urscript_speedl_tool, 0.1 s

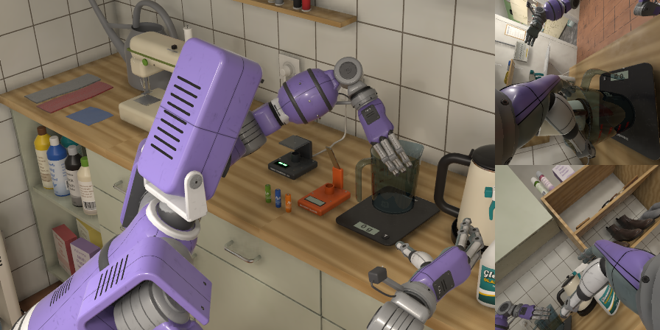R 276 772 1108, 2 6 100, 95 -30 0, 96, tips 15 -12 123, 21 106 124, 4 106 125, -13 107 122. L 293 893 1618, 55 83 5, -1 -6 100, 96, tips 15 18 119, 21 -112 120, 4 -110 122, -12 -108 122. Camera 1060, -3 48 87, 100 6 0

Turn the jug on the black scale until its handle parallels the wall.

speedl(in_tool([0.000, 0.000, 0.000, 0.00, 0.00, 0.00]), a=5) # right
rq_move(0) # right
set_thumb([0.000, 0.000, 0.000]) # right
set_index([0.000, 0.000, 0.000]) # right
set_middle([0.000, 0.000, 0.000]) # right
set_ring([0.000, 0.000, 0.000]) # right
speedl(in_tool([-0.002, -0.011, -0.010, -0.38, 0.04, -0.57]), a=5) # left
rq_move(0) # left
set_thumb([0.000, 0.000, 0.000]) # left
set_index([0.000, 0.000, 0.000]) # left
set_middle([0.000, 0.000, 0.000]) # left
set_ring([0.000, 0.000, 0.000]) # left
